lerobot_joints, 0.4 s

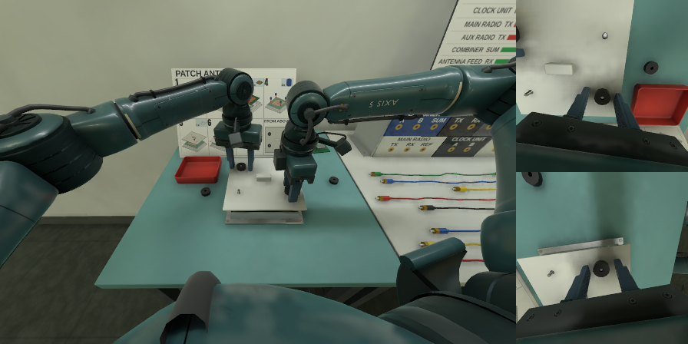R joints 114 50 -107 124 -76 83 -9, 364 -180 877, 0 0 -100, -98 19 0, 44. L joints 95 -4 -87 63 94 -95 -139, 487 -83 878, 0 0 -100, 45 89 0, 44. Torso joints 258. Base. Head -16 42. Camera 110 -23 1193, 71 -21 -67, -28 -96 0
{"right_j1.pos": 114.2, "right_j2.pos": 50.2, "right_j3.pos": -107.1, "right_j4.pos": 124.0, "right_j5.pos": -76.2, "right_j6.pos": 83.4, "right_j7.pos": -8.7, "right_grip.pos": 40, "left_j1.pos": 95.2, "left_j2.pos": -4.4, "left_j3.pos": -87.4, "left_j4.pos": 63.2, "left_j5.pos": 93.6, "left_j6.pos": -94.5, "left_j7.pos": -139.1, "left_grip.pos": 40, "t1.pos": 258.3, "forward.pos": 0.0, "left.pos": 0.0, "turn_left.pos": 0.0, "pan.pos": -16.2, "tilt.pos": 42.0}

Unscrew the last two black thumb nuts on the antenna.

{"right_j1.pos": 114.2, "right_j2.pos": 50.3, "right_j3.pos": -107.1, "right_j4.pos": 123.9, "right_j5.pos": -76.2, "right_j6.pos": 83.3, "right_j7.pos": -8.8, "right_grip.pos": 17, "left_j1.pos": 94.9, "left_j2.pos": -4.3, "left_j3.pos": -87.5, "left_j4.pos": 63.4, "left_j5.pos": 93.4, "left_j6.pos": -94.2, "left_j7.pos": -138.9, "left_grip.pos": 17, "t1.pos": 258.3, "forward.pos": -0.1, "left.pos": 0.1, "turn_left.pos": 0.0, "pan.pos": -16.1, "tilt.pos": 42.0}
